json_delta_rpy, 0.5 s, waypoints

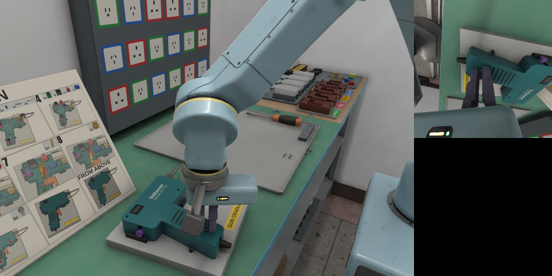R 399 366 65, 0 0 -100, 81 59 0, 7. Base. Camera 200 674 414, 48 -75 -46, -84 -55 1

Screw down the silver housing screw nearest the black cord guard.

{"arm": {"position": {"x": 0.9, "y": -1.4, "z": 0.0}, "rotation": {"roll": -0.1, "pitch": 0.1, "yaw": -19.5}, "grip": 0.00}}
